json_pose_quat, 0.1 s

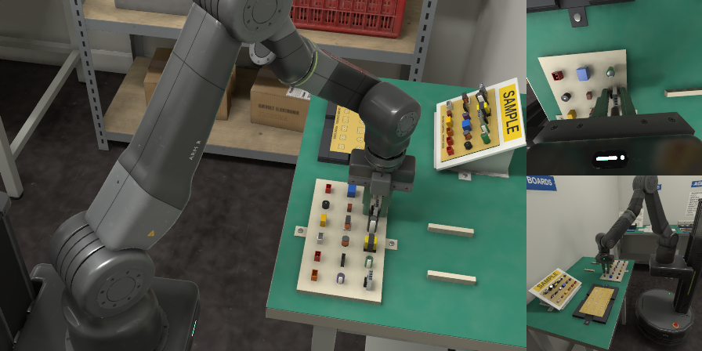R 463 303 14, 0 0 -100, 100 -4 0, 20. Base. Camera 374 -618 960, -9 72 -69, 99 14 1
{"arm": {"position": [0.463, 0.303, 0.014], "rotation": [0.000, -0.720, -0.694, 0.000], "gripper": 0.020}, "base": [0.000, 0.000, 0.000]}

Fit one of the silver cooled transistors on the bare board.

{"arm": {"rotation": [0.001, -0.720, -0.694, -0.001], "gripper": 0.011}}
